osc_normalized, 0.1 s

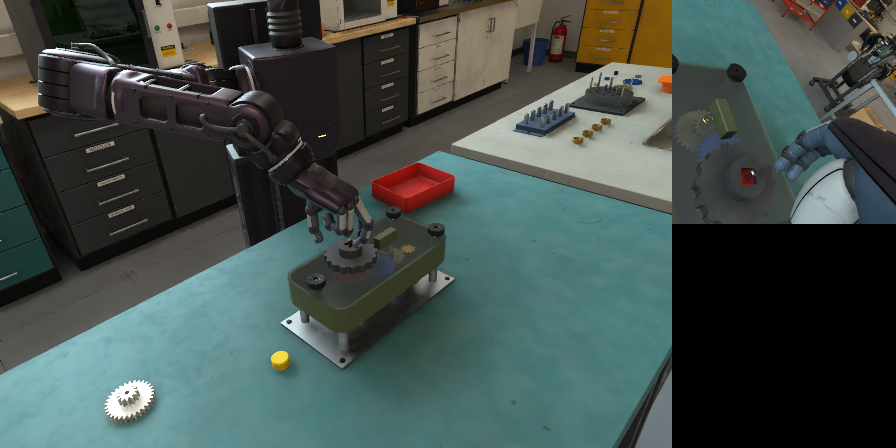R 481 -77 154, 0 -1 -100, 55 83 0, 44, tips 13 11 104, 20 67 105, 6 67 105, -8 34 55, -18 33 50. Camera 1030 -274 518, -81 29 -51, 37 93 -6

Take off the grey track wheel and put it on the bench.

[-0.010, 0.025, -0.046, 0.000, 0.000, 0.000, -0.10, 0.000, 0.000, 0.000, 0.000, 0.000, 0.000, 0.000, 0.000, 0.000, 0.000, 0.000, 0.000, 0.000, 0.000, 0.000]
